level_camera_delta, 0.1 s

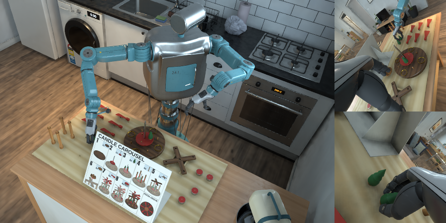R -328 1331 1077, 0 100 0, -13 0 -99, 21, tips 15 27 125, 24 63 125, 6 64 125. L 240 1083 1112, 0 100 0, 93 0 36, 96, tips 15 12 123, 21 -106 124, 4 -106 125. Base. Camera 2264, 5 70 71, 100 -8 0

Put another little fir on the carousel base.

R504473502500503500485t501511497i499494498m500496498 L500500500 B500500500
